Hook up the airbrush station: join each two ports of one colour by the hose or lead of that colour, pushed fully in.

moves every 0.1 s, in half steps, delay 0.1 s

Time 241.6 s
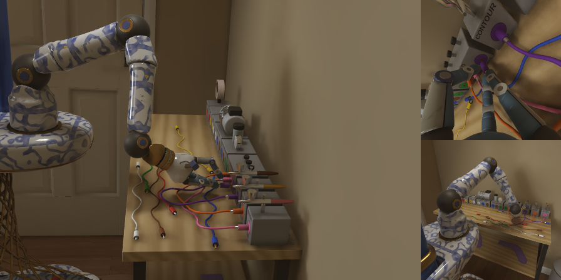C521 R511656571584551518450586488016t500468647i502496651m489496652e449558605

R480504498
R480502498
R486502499
R496502499
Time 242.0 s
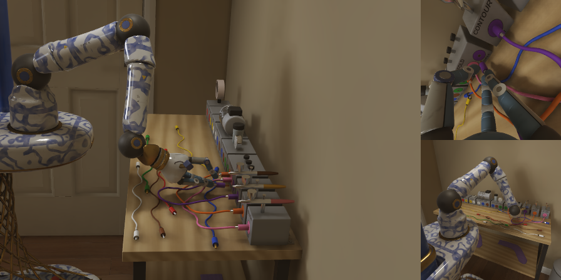C521 R507656571584551518450586488018t500468647i500494650m488495652e449557605

hold
hold
hold
R506496493
R511492486
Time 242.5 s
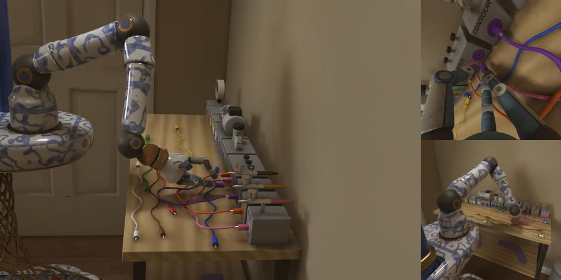C521 R507656571584551518450586488018t500468647i500494650m488495652e449557604

R513494488
R512498492
R511502498
R507504504
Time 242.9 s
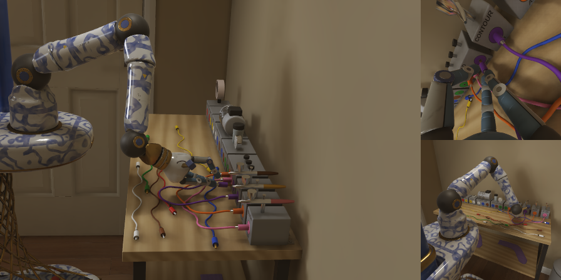C521 R509655569584551518450586487018t500468647i500494650m488495652e448557604

R505506505
R505508505
R505508505
R505506505
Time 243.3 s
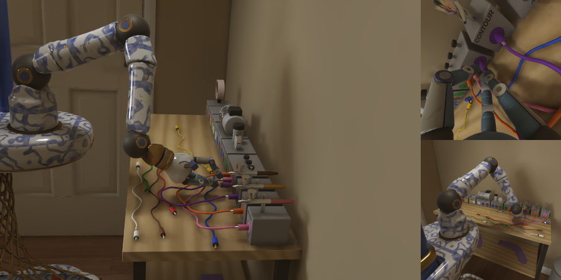C521 R511655569584551518450586488018t500468647i500494650m488495652e449558604

R505504503500502498500
R507504504501504496500
R507506506501508494500
R506508509502510492500m514497495
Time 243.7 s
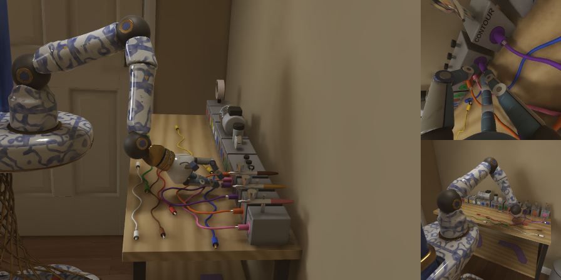C521 R511656570585550517451587489018t500468647i500494650m488495652e449558605

R506508509502510490500m513496495
R507506508500510490500
R507504506
R505504503500504498500
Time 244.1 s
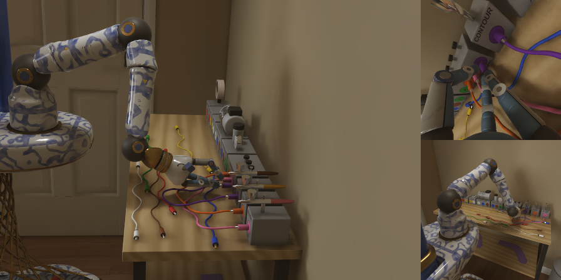C521 R512657571589545511456590493018t500468647i500494650m488495652e450560606

Rm513496495
hold
R506504501500500498500m513495495
R508506502500498492500
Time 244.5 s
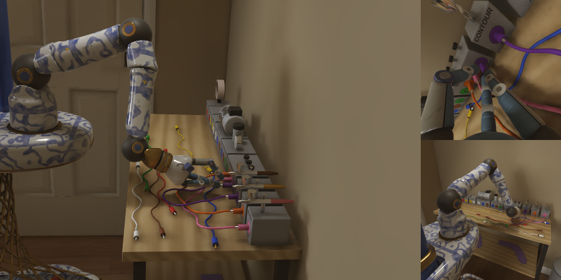C521 R512657571589544510456590494018t500468647i500494650m488495652e450560606

R512506502501500486500
R516504501
R518502502m513495495
R520502504
